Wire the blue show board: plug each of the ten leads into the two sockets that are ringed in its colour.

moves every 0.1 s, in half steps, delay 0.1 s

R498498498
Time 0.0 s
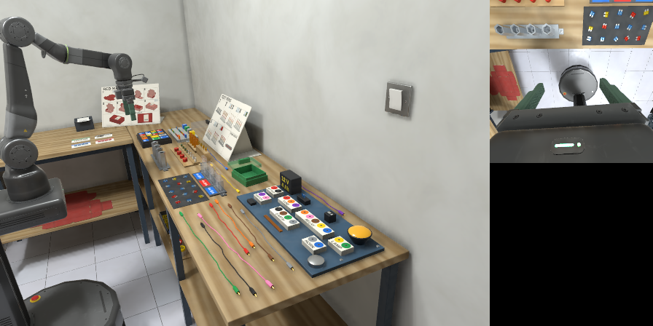C522 R366590629500600500548500412110e295495582

B501498500
B502493500
R500500498 B504485500
B507476500
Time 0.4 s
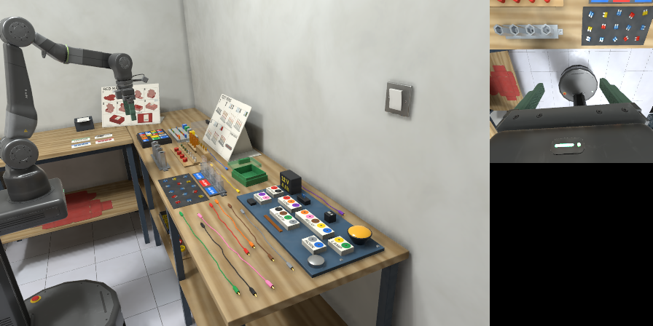C522 R368590627500600500548500412110e297495580

B510469501
B511462501
B513456501
B515450501
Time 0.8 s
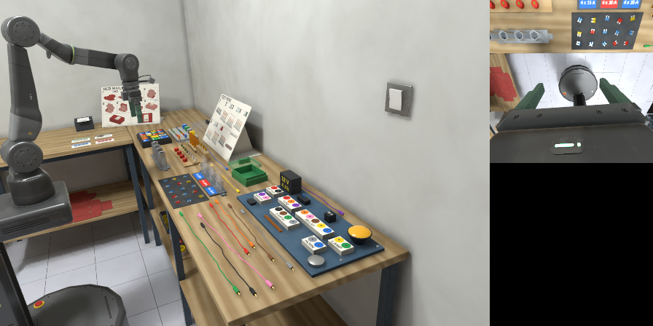C522 R380590615500600500549500413110e309495569

B517446501
B518441501
B519437501
B519434501
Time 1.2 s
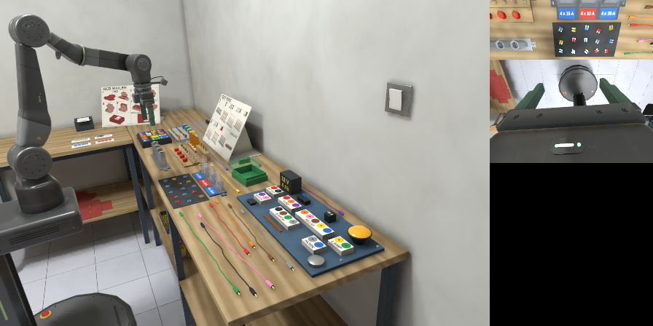C522 R398590598500600500549500413110e327495551

B520432501
B521430501
B521429501
B521430501
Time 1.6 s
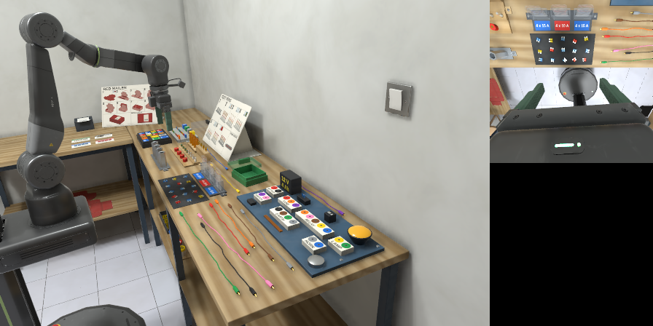C522 R420590576500600500549500413110e349495530

B520432501
B520435502
B519437502
B518441501
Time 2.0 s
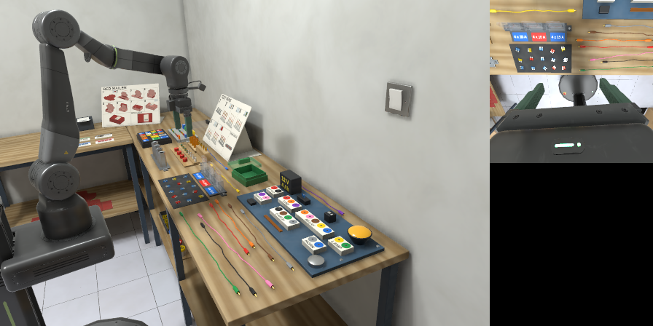C522 R441590557500600500550500413110e370495509

B516445500
B515451501
B513457501
B511463501
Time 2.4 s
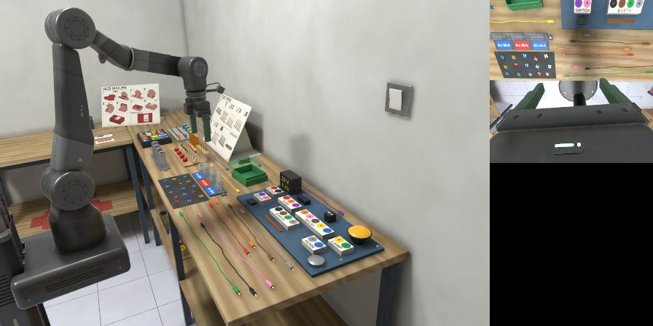C522 R458590541500600500550500413110e386495494

B509470500
B507477500
B504485500
B502493501
